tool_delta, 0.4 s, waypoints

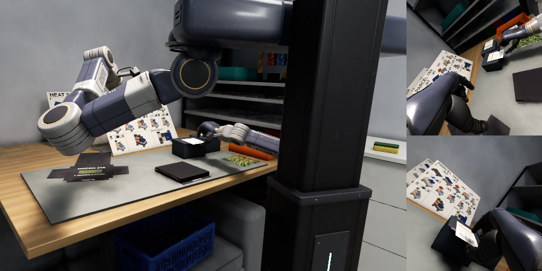R -1 262 1186, -41 70 58, -41 -71 57, 15, tips 15 25 124, 15 68 125, 6 43 74, -10 40 66, -22 39 60. L -250 142 987, 5 99 16, -31 17 -94, 50, tips 15 -2 125, 15 -92 126, 6 -44 74, -10 -41 66, -22 -39 59. Base. Camera 363, 1 20 98, 100 -4 0

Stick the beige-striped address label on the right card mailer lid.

R500508519500500500498t500503500i500498500m500500500r500500500l500500500 L500500500500500500499t500500500i500501500m500500500r500500500l500500500 B500500500
